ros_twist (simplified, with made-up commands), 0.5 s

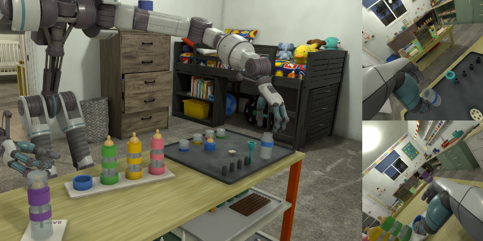R 506 -297 97, 64 73 -25, 75 -66 -1, 72, tips 22 12 153, 29 105 154, 6 104 154. L 828 472 148, -1 0 -100, -97 25 1, 68, tips 21 -14 153, 30 -102 155, 6 -102 155. Base. Camera 1442 -705 509, -66 70 -27, 72 69 4

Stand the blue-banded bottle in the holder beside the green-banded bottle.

right_twist: {linear: {x: 0.000, y: 0.000, z: 0.000}, angular: {x: 0.00, y: 0.00, z: 0.00}}
right_gripper: {position: 0.072}
right_thumb: {thumb_x: 0.000, thumb_y: 0.000, thumb_z: 0.000}
right_index: {index_x: 0.000, index_y: 0.000, index_z: 0.000}
right_middle: {middle_x: 0.000, middle_y: 0.000, middle_z: 0.000}
left_twist: {linear: {x: 0.000, y: 0.000, z: -0.042}, angular: {x: 0.00, y: 0.00, z: 0.00}}
left_gripper: {position: 0.069}
left_thumb: {thumb_x: 0.000, thumb_y: 0.000, thumb_z: 0.000}
left_index: {index_x: 0.000, index_y: 0.000, index_z: 0.000}
left_middle: {middle_x: 0.000, middle_y: 0.000, middle_z: 0.000}
cmd_vel: {linear: {x: 0.000, y: 0.000}, angular: {z: 0.000}}
